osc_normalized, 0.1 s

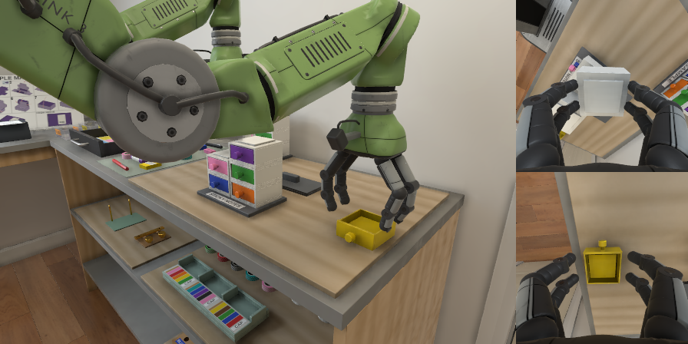R 435 -270 63, 1 0 -100, 5 100 0, 75, tips 18 -45 147, 18 45 147, -18 45 147, -18 -46 147. L 444 59 167, 0 0 -100, 80 60 0, 70, tips 18 44 147, 18 -42 146, -18 -42 147, -18 44 147. Base. Camera 9 -479 275, 66 69 -32, 72 -70 -2

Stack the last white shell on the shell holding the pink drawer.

[-0.002, 0.001, 0.002, 0.000, 0.000, 0.000, -0.20, 0.000, 0.000, 0.000, 0.000, 0.000, 0.000, 0.000, 0.000, 0.000, 0.000, 0.000, 0.000, -0.023, -0.009, 0.000, -0.002, 0.001, -0.108, 0.12, 0.000, 0.000, 0.000, 0.000, 0.000, 0.000, 0.000, 0.000, 0.000, 0.000, 0.000, 0.000, 0.000, 0.000, 0.000]
